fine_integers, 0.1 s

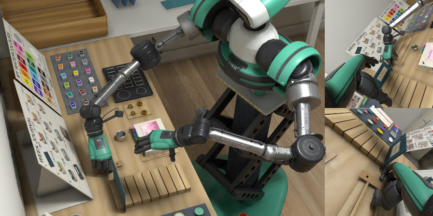R 627 -97 8, 2 4 -100, 29 96 4, 14, tips 17 27 106, 17 67 107, 6 43 75, -10 40 66, -21 39 60. L 539 90 206, 12 -19 -98, -56 80 -22, 96, tips 15 12 123, 21 -106 124, 4 -106 125, -13 -107 122, -28 -104 102. Base. Camera 1242 1022 1553, -44 -56 -70, -79 61 1
62750,-9698,846,4505,30895,598,1352,1692,2669,10623,1727,6706,10732,624,4336,7459,-993,4027,6597,-2135,3935,5959,53916,8997,20618,-9292,29243,-3327,9600,1510,1202,12308,2107,-10568,12423,400,-10622,12529,-1251,-10689,12155,-2812,-10439,10221,0,0,0

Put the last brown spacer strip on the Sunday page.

62744,-9703,851,4504,30896,594,682,1792,3167,10622,1828,6245,10733,622,4338,7472,-995,4027,6603,-2105,3938,5968,53915,8999,20640,-9291,29242,-3327,9600,1510,1202,12308,2107,-10568,12423,400,-10622,12529,-1251,-10689,12155,-2812,-10439,10221,6,1,4
